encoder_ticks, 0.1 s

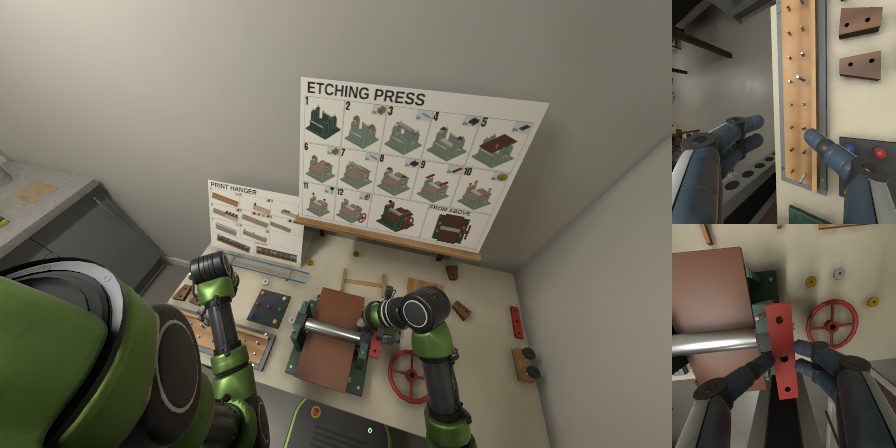R joints -26 -10 135 35 -103 131, 328 -34 1078, 0 -3 -100, 0 -100 3, 19, tips 0 -18 144, 12 18 146, -12 18 146. L joints 36 -11 124 0 -100 129, 279 449 1017, -47 28 -84, 85 -12 -51, 43, tips 0 31 145, 12 -30 146, -12 -30 146. Torso joints 774. Base. Camera 107 21 1776, 62 17 -77, 26 -97 0
1749,1935,3580,2442,879,3539,19,0,-18,144,12,18,146,-12,18,146,2454,1927,3458,2048,915,3521,43,0,31,145,12,-30,146,-12,-30,146,774,0,0,2048

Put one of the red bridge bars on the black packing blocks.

1724,1944,3568,2431,893,3555,4,0,-6,140,12,8,143,-12,8,143,2455,1927,3457,2048,915,3521,44,0,30,145,12,-30,146,-12,-30,146,774,0,0,2048
